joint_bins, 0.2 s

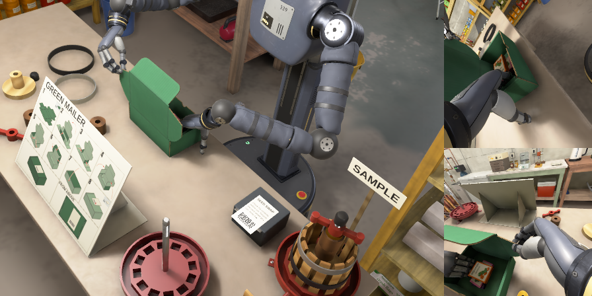R joints 36 45 -25 100 76 -61 37, 585 -186 189, -5 70 -71, 100 7 0, 0, tips 16 42 124, 21 55 125, 4 55 125, -13 51 122, -27 52 109. L joints 33 32 -47 105 60 -69 -40, 479 70 18, 18 4 -98, -9 100 2, 84, tips 15 3 125, 21 -96 125, 4 -96 125, -12 -96 122, -28 -97 106. Torso joints 688. Base. Camera 1146 917 1140, -47 -50 -73, -79 61 10

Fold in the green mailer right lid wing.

128 128 128 128 128 128 128 1 127 128 129 128 128 128 129 127 129 128 128 128 128 128 128 128 128 128 128 128 128 128 215 128 128 128 128 128 128 128 128 128 128 128 128 128 128 128 128 128 128 128
